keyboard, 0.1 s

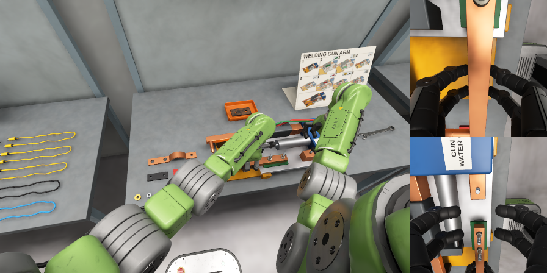R 432 656 429, 0 100 0, 16 0 -99, 44, tips 19 -30 130, 18 30 131, -18 30 130, -18 -30 130. L 174 743 388, 0 100 0, 15 0 -99, 23, tips 19 20 146, 18 -20 146, -18 -19 146, -18 20 146. Base. Head -9 54. Camera 815, 0 82 58, 100 0 0

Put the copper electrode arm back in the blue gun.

R> x1 L> x5 thumb 0 8 3 index 0 -12 4 middle 0 -12 4 ring 0 11 5
